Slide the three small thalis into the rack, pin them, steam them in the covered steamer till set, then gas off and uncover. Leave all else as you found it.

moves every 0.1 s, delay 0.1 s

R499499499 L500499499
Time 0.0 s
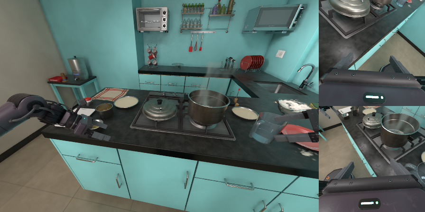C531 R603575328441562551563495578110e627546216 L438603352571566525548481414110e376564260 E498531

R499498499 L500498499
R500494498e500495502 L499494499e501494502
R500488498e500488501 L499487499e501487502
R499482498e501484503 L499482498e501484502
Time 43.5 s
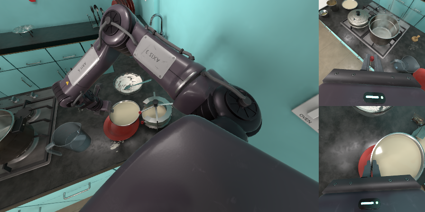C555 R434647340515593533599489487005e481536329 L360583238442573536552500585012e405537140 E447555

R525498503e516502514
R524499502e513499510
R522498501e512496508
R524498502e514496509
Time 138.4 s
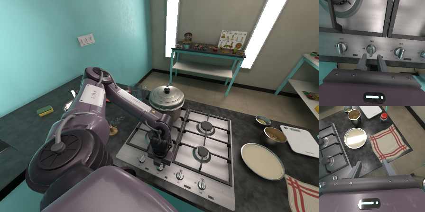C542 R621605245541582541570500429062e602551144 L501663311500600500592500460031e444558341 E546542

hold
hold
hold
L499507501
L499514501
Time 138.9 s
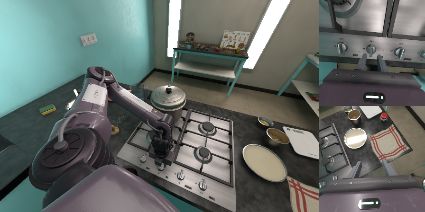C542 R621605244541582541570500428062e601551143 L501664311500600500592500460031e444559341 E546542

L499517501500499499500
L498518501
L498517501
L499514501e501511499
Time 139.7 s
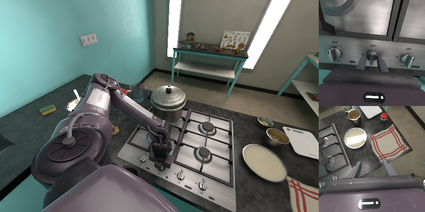C542 R621605244541582541570500429062e601551143 L501674312500600500592500461031e445565341 E546542

hold
hold
hold
hold
hold
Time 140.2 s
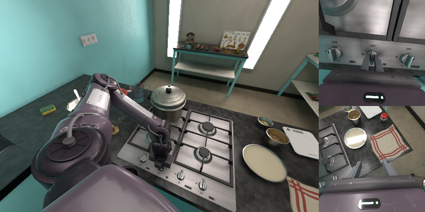C542 R621605244541582541570500428062e601551143 L501674312500600500592500461011e445565341 E546542

hold
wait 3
L499501499500497500500
L499501499500492500500
L499501499500487500500
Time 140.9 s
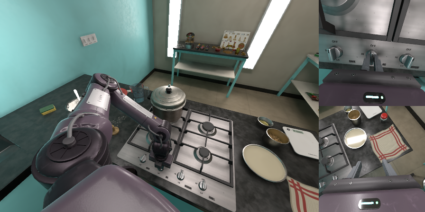C542 R621605244541582541570500428062e601551143 L501674312500600500593500464011e445565341 E546542

L499501499500483500500
L499501499500478500500
L499501499500474500500
L499501499500470500500
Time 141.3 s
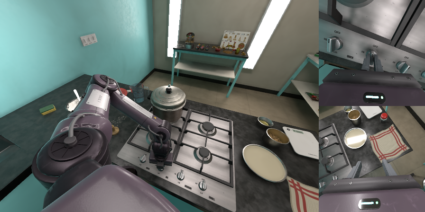C542 R621605244541582541570500428062e601551143 L501674312500600500600500496011e444566341 E546542

L499501499500467500500e501500501
L499501499500465500500
L499501499500465500500
L499501499500466500500
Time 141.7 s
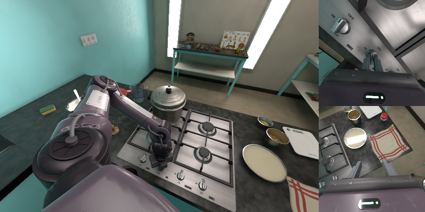C542 R621605244541582541570500428062e601551143 L501674312500600500589500546011e444567340 E546542

L499501499500466500500
L499501499501469500500
L499501499501472500500
L498501499500477500500
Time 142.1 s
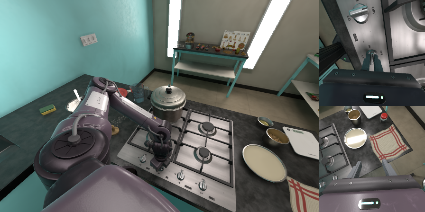C542 R621605244541582540570500428062e601551143 L501674312500600500559500580011e443568340 E546542

L498501499500481500500e502499501
L498501499500486500500
L498501499500491500521
L499501499500495500500
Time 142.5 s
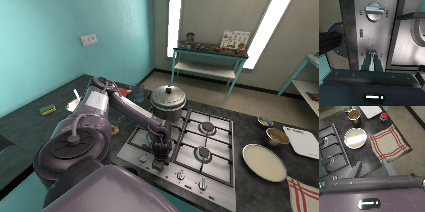C542 R621605244541582541570500428062e601551143 L501674312500600500541500591011e443568340 E546542

hold
hold
L499500500501499500500
hold
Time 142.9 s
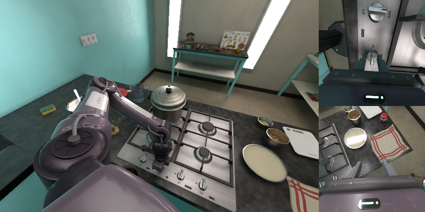C542 R621605244541582541570500428062e602551143 L501674312500600501540500592032e443568340 E546542

hold
hold
hold
L499494500
L499487500
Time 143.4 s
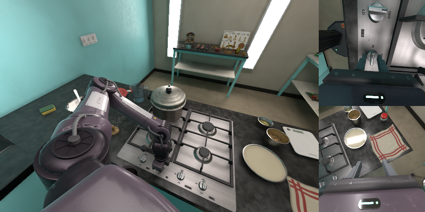C542 R621605244541582541570500428062e601551143 L501674312500600501539500592032e443567340 E546542

L499481499
L499479498
L499481500
L499486500
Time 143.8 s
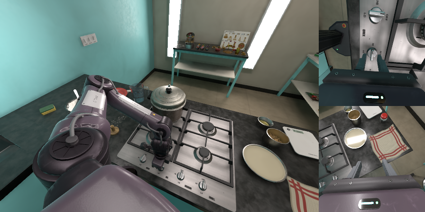C542 R621605244541582541570500428062e601551143 L501665312500600501539499592032e440564340 E546542

L499493499
hold
hold
hold
hold
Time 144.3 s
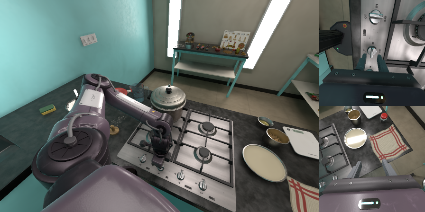C542 R621605244541582541570500428062e601551143 L501663312500600501539500592032e440564340 E546542

L500499500
hold
hold
L499500499
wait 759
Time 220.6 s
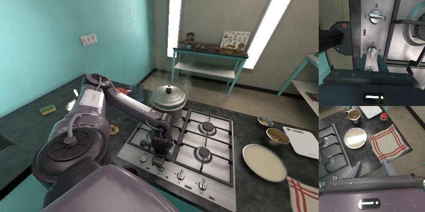C542 R621605244541582541570500428062e601551143 L501663312500600501539499592032e440564340 E546542

hold
hold
hold
hold
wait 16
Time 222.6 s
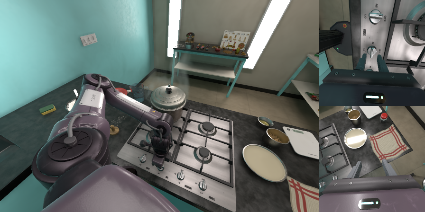C542 R621605244541582541570500428062e601551143 L501663312500600501539499592032e440564340 E546542

hold
hold
hold
hold
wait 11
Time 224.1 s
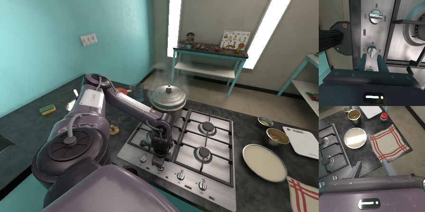C542 R621605244541582541570500428062e601551143 L501663312500600501539499592032e440564340 E546542

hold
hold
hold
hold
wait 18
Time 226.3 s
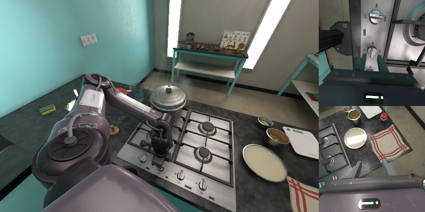C542 R621605244541582541570500428062e601551143 L501663312500600501539499592032e440564340 E546542

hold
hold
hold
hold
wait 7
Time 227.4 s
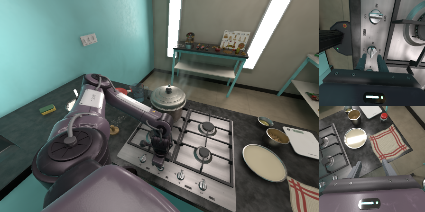C542 R621605244541582541570500428062e601551143 L501663312500600501539499592032e440564340 E546542

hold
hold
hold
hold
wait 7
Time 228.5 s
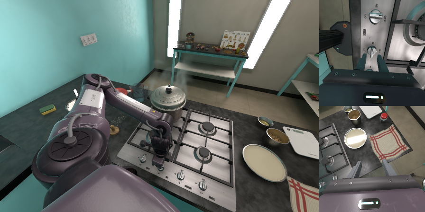C542 R621605244541582541570500428062e601551143 L501663312500600501539499592032e440564340 E546542

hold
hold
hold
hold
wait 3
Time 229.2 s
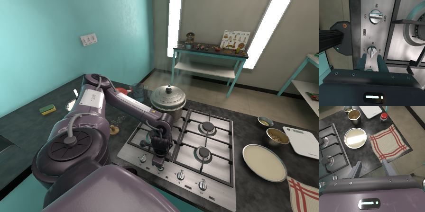C542 R621605244541582541570500428062e601551143 L501663312500600501539499592032e440564340 E546542

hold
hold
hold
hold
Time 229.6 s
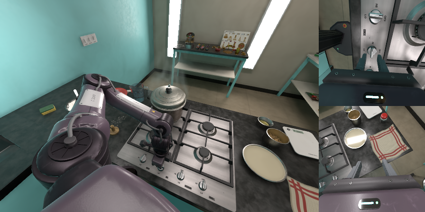C542 R621605244541582541570500428062e601551143 L501663312500600501539499592032e440564340 E546542

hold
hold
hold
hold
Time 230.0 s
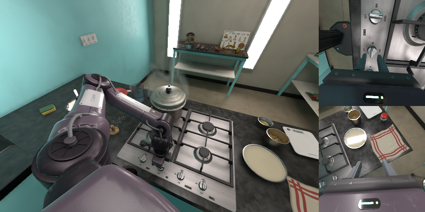C542 R621605244541582541570500428062e601551143 L501663312500600501539499592032e440564340 E546542

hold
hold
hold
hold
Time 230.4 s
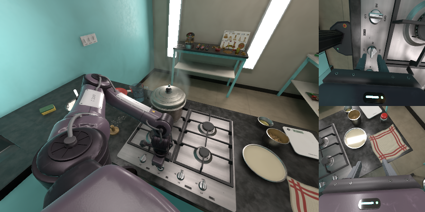C542 R621605244541582541570500428062e601551143 L501663312500600501539499592032e440564340 E546542

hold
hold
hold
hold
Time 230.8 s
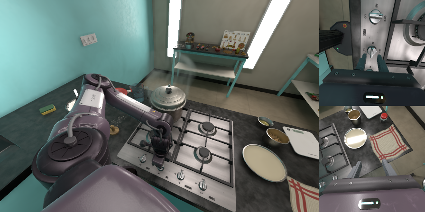C542 R621605244541582541570500428062e601551143 L501663312500600501539499592032e440564340 E546542

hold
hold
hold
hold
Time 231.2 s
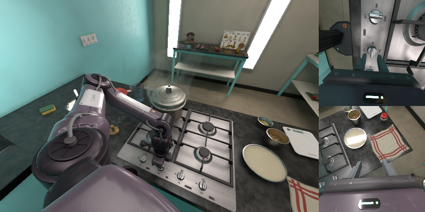C542 R621605244541582541570500428062e601551143 L501663312500600501539499592032e440564340 E546542

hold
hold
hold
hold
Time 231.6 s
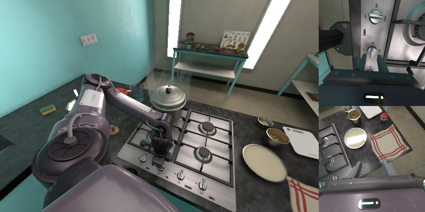C542 R621605244541582541570500428062e601551143 L501663312500600501539499592032e440564340 E546542

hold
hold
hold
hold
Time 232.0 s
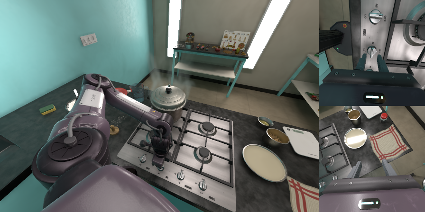C542 R621605244541582541570500428062e601551143 L501663312500600501539499592032e440564340 E546542

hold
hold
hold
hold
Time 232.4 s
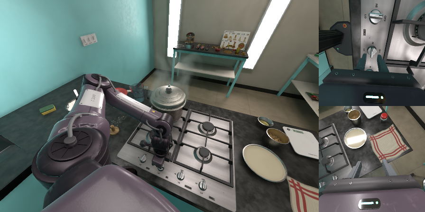C542 R621605244541582541570500428062e601551143 L501663312500600501539499592032e440564340 E546542

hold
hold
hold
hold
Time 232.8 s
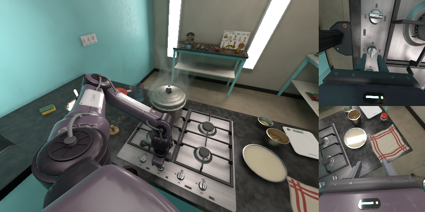C542 R621605244541582541570500428062e601551143 L501663312500600501539499592032e440564340 E546542

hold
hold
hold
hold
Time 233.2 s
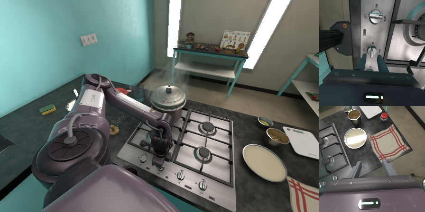C542 R621605244541582541570500428062e601551143 L501663312500600501539499592032e440564340 E546542

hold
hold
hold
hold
